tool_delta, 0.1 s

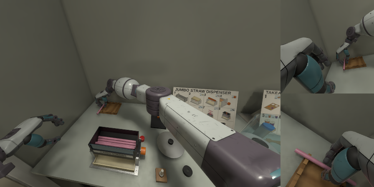R -346 556 669, -7 100 1, -99 -7 13, 19, tips 21 38 154, 29 78 155, 6 78 154. L -386 380 274, 16 82 55, 22 51 -83, 46, tips 21 -24 153, 30 -91 155, 6 -91 154. Base. Camera 588, 0 54 84, 100 0 0

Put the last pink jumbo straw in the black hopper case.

R500500504500500500501t500499500i500500500m500500501 L500500500500500500501t500500500i500500500m500500500 B500500500
